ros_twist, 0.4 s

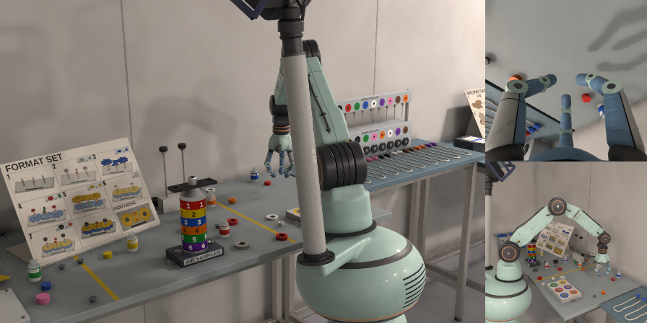R 426 -344 926, 1 0 -100, 100 3 1, 36, tips 0 -26 146, 22 13 146, -23 13 146. Base. Camera -789 1245 1539, 64 -72 -27, -75 -66 -2

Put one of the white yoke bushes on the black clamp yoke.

twist: {linear: {x: -0.111, y: 0.048, z: 0.038}, angular: {x: 0.00, y: 0.00, z: 0.03}}
gripper: {position: 0.036}
thumb: {thumb_x: 0.000, thumb_y: 0.000, thumb_z: 0.000}
index: {index_x: 0.000, index_y: 0.000, index_z: 0.000}
middle: {middle_x: 0.000, middle_y: 0.000, middle_z: 0.000}
cmd_vel: {linear: {x: 0.000, y: 0.000}, angular: {z: 0.000}}
